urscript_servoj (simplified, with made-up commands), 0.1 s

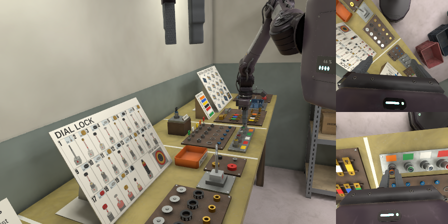R joints 53 131 -126 93 -24 20 100, -62 -641 53, 0 0 -100, 69 72 0, 14. L joints 147 -11 -135 63 -77 73 147, 512 -6 476, 0 0 -100, 0 100 0, 110. Torso joints 797. Base. Camera 674 413 471, -28 -92 -27, -95 31 -6
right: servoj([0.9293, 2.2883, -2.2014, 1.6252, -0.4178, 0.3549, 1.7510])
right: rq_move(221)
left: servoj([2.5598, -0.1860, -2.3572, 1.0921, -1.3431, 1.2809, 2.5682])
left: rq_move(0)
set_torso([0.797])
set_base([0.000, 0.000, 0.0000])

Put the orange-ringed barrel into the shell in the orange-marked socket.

right: servoj([0.9455, 2.2778, -2.2224, 1.6228, -0.4072, 0.3340, 1.7540])
right: rq_move(171)
left: servoj([2.5599, -0.1832, -2.3559, 1.0943, -1.3434, 1.2789, 2.5681])
set_base([0.000, 0.000, -0.0001])
